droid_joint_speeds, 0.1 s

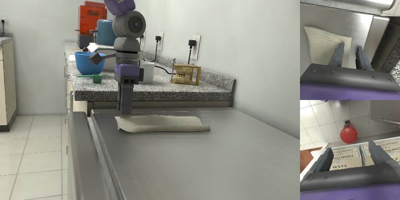R joints -36 39 -2 79 -16 74 40, 451 53 1071, 0 0 -100, 0 100 0, 94. L joints 74 12 -18 119 17 31 -17, 51 547 876, 9 -1 -100, -100 4 -9, 34. Torso joints 204. Camera 673 379 1082, -90 35 -26, 34 94 10

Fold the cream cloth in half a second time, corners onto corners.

[0.00, 0.00, 0.00, 0.00, 0.00, 0.00, 0.00, 0.00, -0.19, 0.08, -0.16, 0.03, -0.40, -0.14, 0.39, 0.64, 0.000]
